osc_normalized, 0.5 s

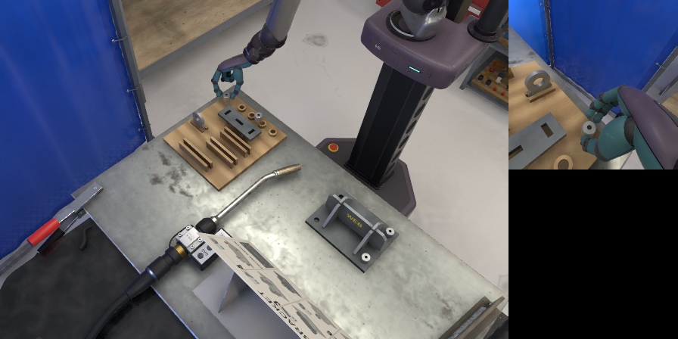R 430 -347 55, 37 19 -91, 46 -89 0, 28, tips 15 28 124, 24 71 125, 6 70 125, -10 40 65, -21 39 59. Base. Camera 1092 375 1072, -42 -37 -83, -70 71 3

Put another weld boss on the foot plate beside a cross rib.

[0.000, 0.001, -0.012, 0.000, 0.000, 0.000, 0.68, 0.001, 0.001, 0.002, 0.000, -0.047, 0.001, 0.000, -0.046, 0.001, 0.000, 0.001, 0.007, -0.003, 0.000, 0.006, 0.000, 0.000, 0.000]
